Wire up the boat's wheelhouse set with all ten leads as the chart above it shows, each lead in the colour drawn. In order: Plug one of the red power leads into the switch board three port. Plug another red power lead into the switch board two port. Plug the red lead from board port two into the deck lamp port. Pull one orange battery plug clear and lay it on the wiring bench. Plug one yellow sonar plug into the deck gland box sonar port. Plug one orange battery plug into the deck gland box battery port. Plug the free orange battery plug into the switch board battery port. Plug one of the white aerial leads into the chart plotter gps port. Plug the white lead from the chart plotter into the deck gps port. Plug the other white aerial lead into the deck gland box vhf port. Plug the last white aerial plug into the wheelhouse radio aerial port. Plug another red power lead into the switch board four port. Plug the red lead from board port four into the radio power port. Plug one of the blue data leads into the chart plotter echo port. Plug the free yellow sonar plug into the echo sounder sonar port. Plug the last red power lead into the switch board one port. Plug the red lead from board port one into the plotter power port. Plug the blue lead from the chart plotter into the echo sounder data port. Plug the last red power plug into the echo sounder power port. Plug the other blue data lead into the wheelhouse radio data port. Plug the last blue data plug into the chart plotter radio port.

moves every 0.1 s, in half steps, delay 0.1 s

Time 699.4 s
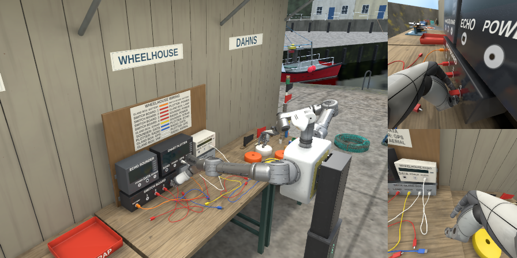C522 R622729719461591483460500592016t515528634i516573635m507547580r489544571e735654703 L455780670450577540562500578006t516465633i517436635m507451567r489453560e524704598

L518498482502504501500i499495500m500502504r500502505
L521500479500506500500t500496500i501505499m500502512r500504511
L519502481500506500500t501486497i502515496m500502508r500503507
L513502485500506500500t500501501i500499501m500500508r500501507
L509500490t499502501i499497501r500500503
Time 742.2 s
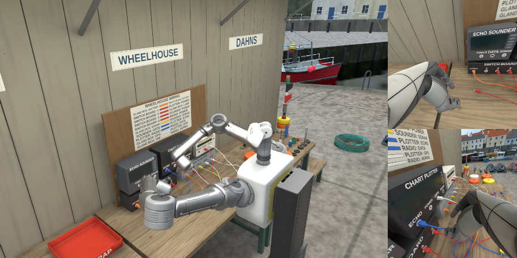C522 R471734644452576543566500575016t515528634i516574635m506547580r489544571e536654644 L439728547512591540596500471016t515472634i516426635m507453580r489456571e468651438

B499508500
B498519500
B497532500
B497542500
B496550500
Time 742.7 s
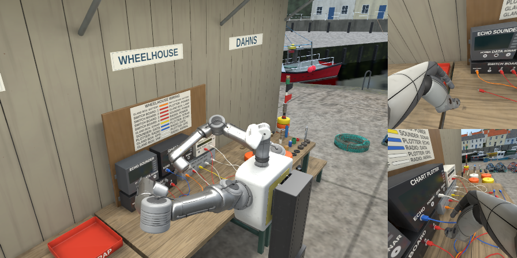C522 R464734634451576543566500575016t515528634i516574635m506547580r489544571e529654634 L433728538512591540596500472016t515472634i516426635m507453580r489456571e461652428

B496554500
B496554500
B496549500
B496543500
B497533500
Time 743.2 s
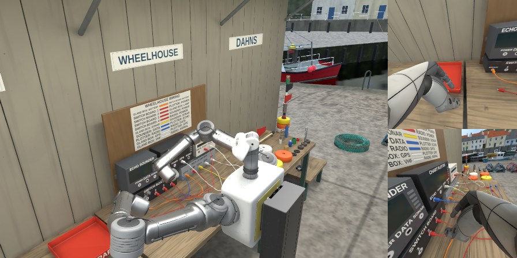C522 R448734612452576543566500575016t515528634i516574635m506547580r489544571e514654613 L416729515512591541596500472016t515472634i516426635m507453580r489456571e445651407

B498521500
hold
hold
hold
hold
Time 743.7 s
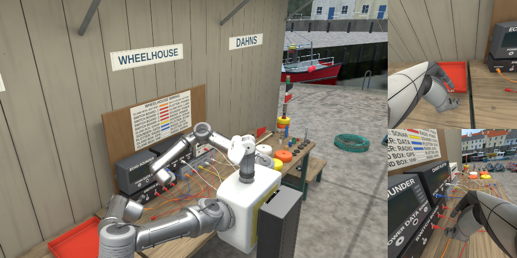C522 R446734609452576543566500575016t515528634i516574635m506547580r489544571e511654609 L414728512512591540596500471016t515472634i516426635m507453580r489456571e442651403

hold
hold
hold
hold
hold
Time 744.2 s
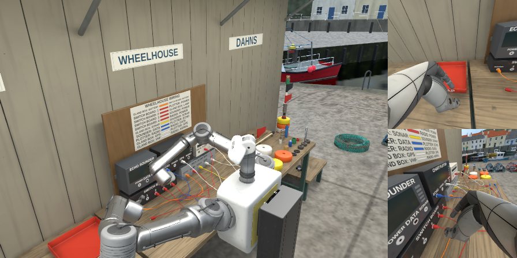C522 R445734608452576543566500575016t515528634i516574635m506547580r489544571e510654609 L413728511512591540596500472016t515472634i516426635m507453580r489456571e442651403

hold
R508500500500498500500
R529506507500488500500
R557516518500476500500
R587526529500464500500
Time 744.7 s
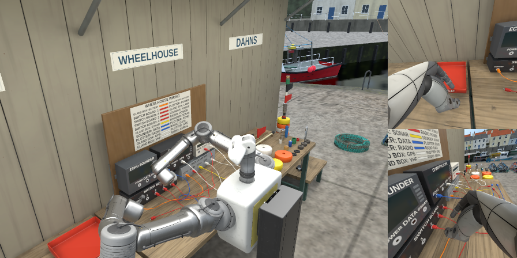C522 R448735609449576540562500579016t515528634i516574635m506547580r489544571e512653611 L413729511512591540596500471016t515472634i516426635m507453580r489456571e442651403

R606530535500458500500
R612532536500454500500
R609534533498454499500
R607534533499454498500
R609534533501454498500
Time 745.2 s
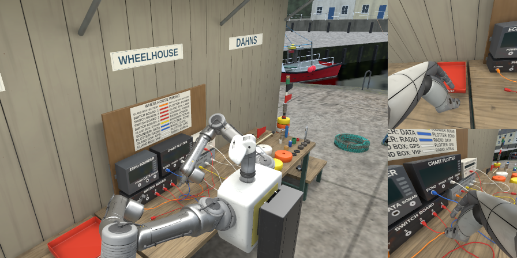C522 R477745618437576514522500598016t515528634i516574635m506547580r489544571e539648632 L414728511512591540596500471016t515472634i516426635m507453580r489456571e443651403

R610534536500454500500e620496553
R605532532500456500500e637506552
R583524523500466500500e631520544
R556518515498478499500e633548539
R539516510498482499500e658578538
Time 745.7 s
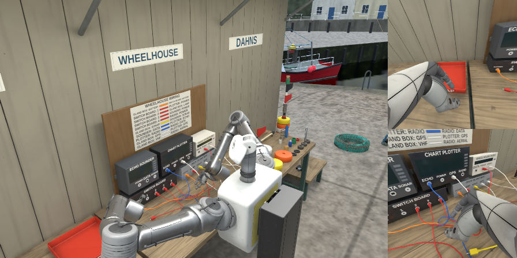C522 R500752623436576492488500599016t515528634i516574635m506547580r489544571e573652645 L414728511512591540596500471016t515472634i516426635m507453580r489456571e443651403

R540514512500482500500e683602525
R544510520501482502500e679596503
R550514522501480502500e662578483
R554522521499478502500e645558469
R556528521499476502500e622540462
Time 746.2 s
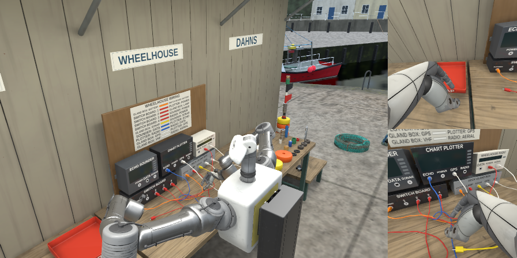C522 R510756626439577482472500596016t515528634i516574635m506547580r489544571e609671647 L414728512512591540596500471016t515472634i516426635m507453580r489456571e443652403

R552536520499476502500e602534462
R545548516499478502500e577544467
R541556515499482502500e556548473
R541558515499482502500e547542477
R541558515499482502500e538536478
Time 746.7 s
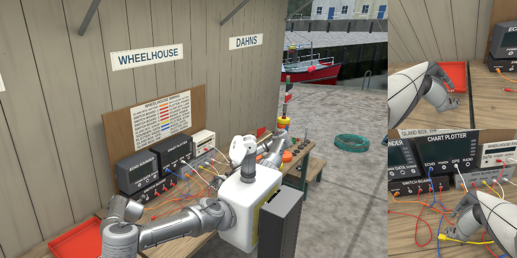C522 R524770631444577469452500588016t515528634i516574635m506547580r489544571e636684636 L414728512512591540596500471016t515472634i516426635m507453580r489456571e442652403

R533546510499488502500e522528484
R517524505500494500500e508516494
hold
R501500498
hold
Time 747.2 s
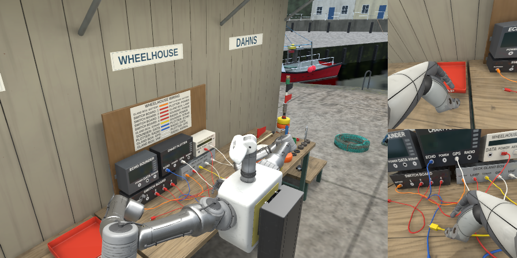C522 R528776632446577466446500584016t515528634i516574635m506547580r489544571e639687634 L414728512512591540596500471016t515472634i516426635m507453580r489456571e442651403

R494502494
R481510486500502500500e495536503
R466520475500504500500e491566501
R454526467500504500500e482588499
R454530467499504502500e483594493
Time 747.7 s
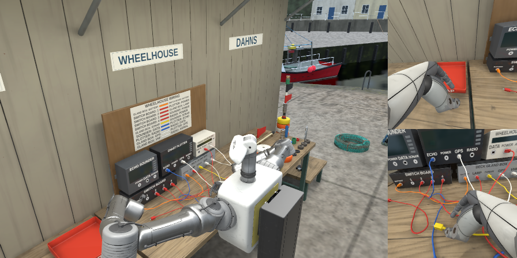C522 R523779629445577467448500585016t515528634i516574635m506547580r489544571e638694634 L414728512512591540596500471016t515472634i516426635m507453580r489456571e442652403

R468532475e490584486
R483530486500502500500t501503500i500498500e496564484
R494524494t501506500i500495500e498544487
R497516495t501505500i500492500e499528491
R501508498t500504500i500491500e499514496
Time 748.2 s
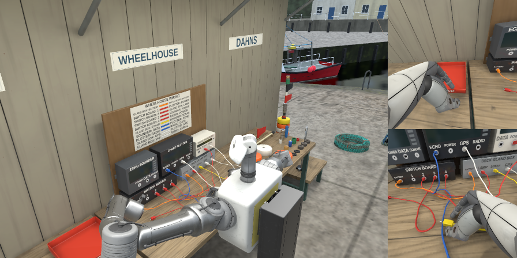C522 R516787624445576467449500586010t516533634i517570635m506547580r489544571e636714631 L414728511512591540596500471016t515472634i516426635m507453580r489456571e442651403

Rt501503500i500496500
Rt500503500i500496500
Rt501504500i500498500
Rt500508498i501492498m500500499r500500499
R502498501t502522492i504479491m500500497r500500497
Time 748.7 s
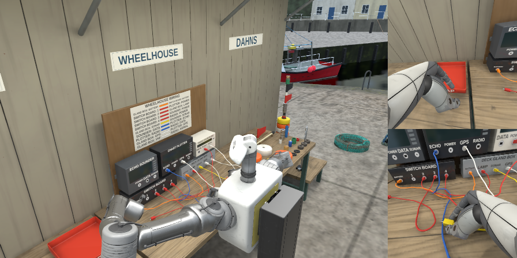C522 R517787624445576467449500586004t516535634i517564635m506547580r489544571e636714631 L414728511512591540596500471016t515472634i516426635m507453580r489456571e442651403

R502492501t504534485i506468484
R500482500t504534484i507468483m500500496r500500497e505500497
R501468498t502525490i504475489r500500497e510498495
R501458498t501517494i502483493m500500497r500500497e509492497
R501454498t501516494m500500497r500500497
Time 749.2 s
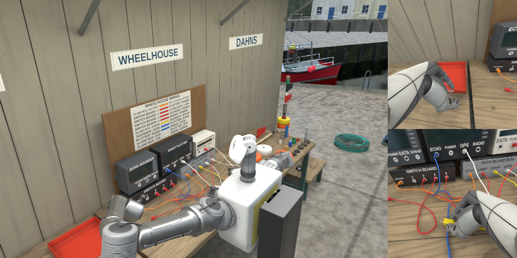C522 R516782625445577467449500586001t516537634i517562635m506547575r489544566e638713630 L414728512512591540596500471016t515472634i516426635m507453580r489456571e442651403

R501464498t501516494m500500497r500501497
R501480498t501517494m500500497r500501497
Rt501517494m500500497r500501497
Rt501517494m500500497r500501497
Rt501517494m500500497
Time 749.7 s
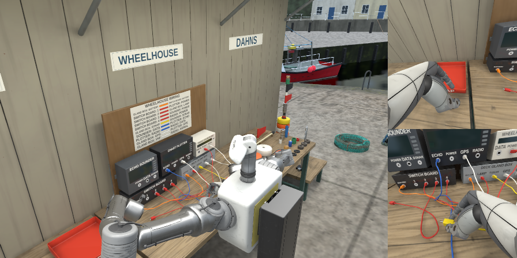C522 R516777624445577467449500586002t516537633i517562635m507548571r489545562e638710631 L414728512512591540596500471016t515472634i516426635m507453580r489456571e442651403

Rt501517494m500501497r500501499
Rt501517494r500501499
Rt501517494
R501500498t501517494
Rt501517494
R501498498t501517494
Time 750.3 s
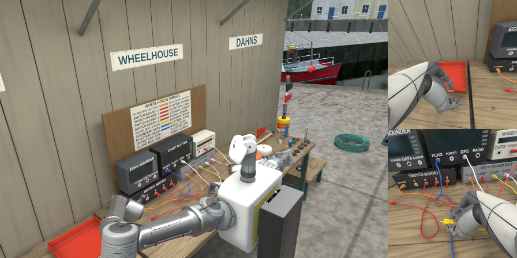C522 R516777624445577467449500586003t516537633i517562635m507549568r489546560e638710631 L414728512512591540596500471016t515472634i516426635m507453580r489456571e442651403

Rt501517494
R501494498t501517494
R492474500500506500500t501517494
R479448500500512500500t501517494
R466422500500518500500t501517494
R456406501500522500500t501519493i503481492
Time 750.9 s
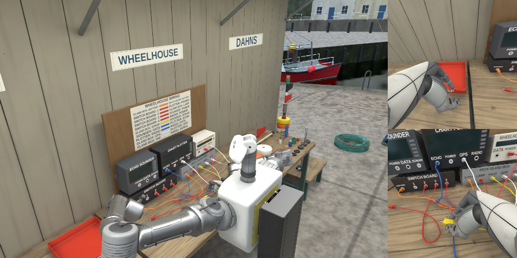C522 R513770625443577470454500589003t516537633i517562635m507549568r489546560e636710633 L414728512512591540596500471016t515472634i516426635m507453580r489456571e442651403

R443406501500528500500t502523491i504477490
R432416502500534500500t502527489i505474487
R417430504502542501500t503530487i506470485
R404442506502548501500t504534484i504467481
R399450502500550500500t505537481i506464479e302556512
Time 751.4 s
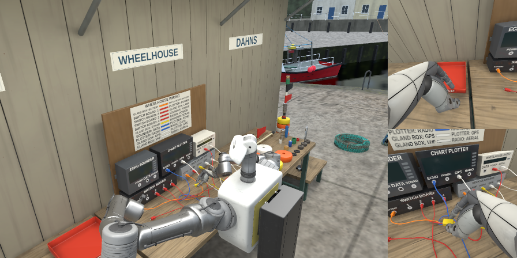C522 R495749627436576489484500599002t516537633i518562635m507548568r489546560e607724639 L414728512512591540596500472016t515472634i516426635m507453580r489456571e442651403

R401454497501552498500t505538481e297510513
R417462489501548498500t505537481e318476507
R436472483502542501500t505537482e350464498
R446482477502538501500t504537482e366420507
R444486479501538498500t504537482e356348512
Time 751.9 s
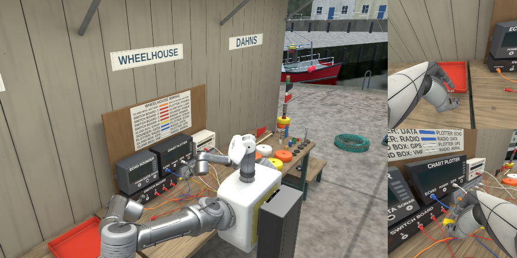C522 R473740626437576516525501597001t516538633i518562635m507548568r489546560e564718641 L413728511512591540596500471016t515472634i516426635m507453580r489456571e442651403

R440486486501542498500t504537482e351320494
R432490498501544498500t504537482e365356469
R418502515498538499500t504537482e384406450
R411518531498530499500t504537482e404444445
R414526543498524499500t504537482e415458443
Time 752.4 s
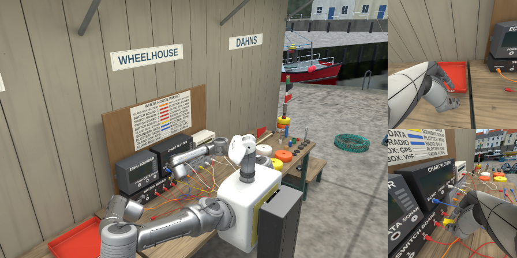C522 R454739627447576537558500582001t516537633i518562635m507548568r489546560e531686633 L413729511512591540596500472016t515472634i516426635m507453580r489456571e442652403

R424528542498518499500t504537482e427468446
R446524534t504537482e452482460
R468518524499502502500t504537482e474498477
R490510512t505537482e492508493
Rt505537482
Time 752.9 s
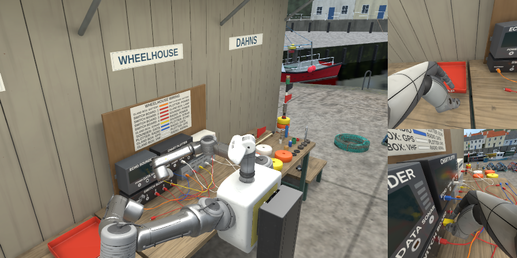C522 R438746636452576543567500574001t516537633i518562635m507548568r489546560e520681625 L413728511512591540596500471016t515472634i516426635m507453580r489456571e443651403

Rt504533485i507468483m500500499
Rt503525490i505475488m500501498r500501499
Rt501517494i503482493
R500498500t501516495i503483494
R496498507499500498500t501516495m500500501
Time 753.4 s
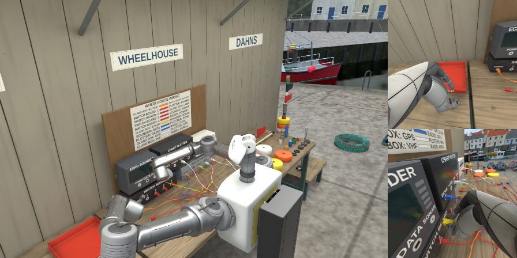C522 R438746636452577543567500575003t516537634i517562635m507549566r489547559e520682625 L413728511512591540596500471016t515472634i516426635m507453580r489456571e443651403

R490498514497502497500t501517494i503483493r500500501
R486498517497502497500t502517494
R486498517497502497500t502517494
R488498513t502517494
R491498510t502517494r500499500
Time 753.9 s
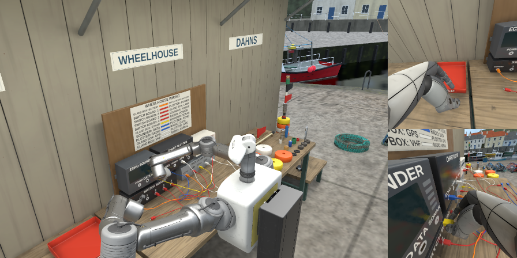C522 R435746639455579542568500574003t516536634i517562635m507549567r489547560e518682622 L413728511512591540596500471016t515472634i516426635m507453580r489456571e442651403

R493496508t502517494
R495496509t502519493i504481492
Rt502523492i504477490
Rt503527489i505473487
Rt503530487i503470484
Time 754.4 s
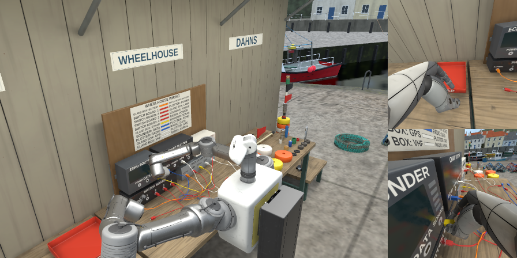C522 R433746641455579541568500574002t516537633i521562635m507549567r489546560e517682622 L414728511512591540596500471016t515472634i516426635m507453580r489456571e442651403

Rt504535483i503466481
Rt505539481i507464479
Rt505539481i507463479
R507498498t505539481
R511498493t504535483i506466481
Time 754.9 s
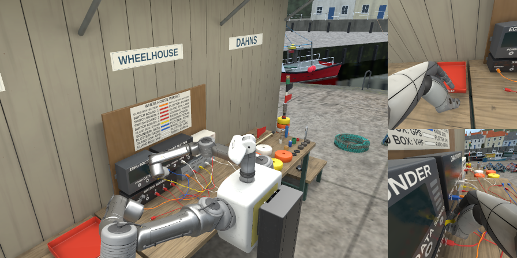C522 R433746641455579541568500574002t516538634i518562635m507549567r489546560e517682622 L413728511512591540596500471016t515472634i516426635m507453580r489456571e442651403

R511500491t504536482i507464480
R511498491501502502500t503528488i505471486r500501500
R510498495506504508500t502521492i503479491m500500499r500501499
R507498496509506511500t502517494i503482493
R505500497512510514500t501517494e484496485
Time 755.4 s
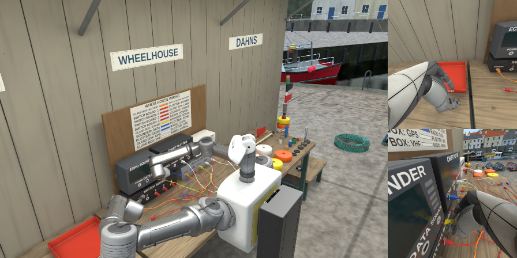C522 R435746639453576544569501573002t516538634i517563635m507549567r489547559e517682622 L413728511512591540596500471016t515472634i516426635m507453580r489456571e443651403

R504500499516510517500t501518494m500500501r500500501
R504500499514510515500t502518494e481496486
R505502497509508511500t501518494r500499501
R502498501505504506500t501518494e485494487
R498498506t502518494
